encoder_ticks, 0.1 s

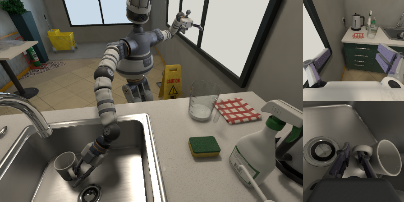R joints 98 57 30 40 -99 -58 76, 314 -774 785, -21 -74 -63, -91 -8 40, 22. L joints 140 107 94 142 112 51 8, 298 243 1152, 78 -58 -24, -60 -80 0, 120. Torso joints 443. Camera 728 -826 1376, -48 64 -60, 80 59 -1
3167,2694,2393,2499,922,1394,2913,22,3639,3271,3122,3664,3324,2630,2142,120,443

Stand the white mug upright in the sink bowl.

3196,2700,2378,2542,902,1381,2942,22,3639,3271,3122,3664,3325,2630,2142,120,443
